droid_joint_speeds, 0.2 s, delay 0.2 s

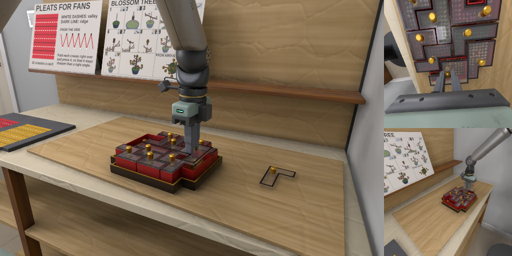R joints 23 32 18 107 -14 43 -81, 531 -77 90, 0 0 -100, 100 -10 0, 13. Torso joints 457. Base. Camera -2 -312 346, 86 38 -33, 41 -91 1

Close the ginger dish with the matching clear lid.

[-0.02, 0.05, -0.02, 0.01, -0.02, -0.07, 0.02, 1.00, 0.000, 0.000, 0.000, 0.00]
